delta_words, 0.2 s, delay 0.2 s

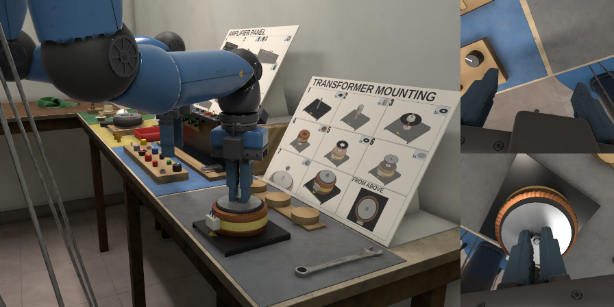R 15 270 726, 0 100 0, 95 0 -31, 12. L -137 236 956, 0 100 0, -8 0 -100, 90. Base. Camera 350, 0 26 97, 100 1 0

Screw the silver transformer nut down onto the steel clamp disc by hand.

R right 0 tipaway 0 open 15 L right 0 B500500500
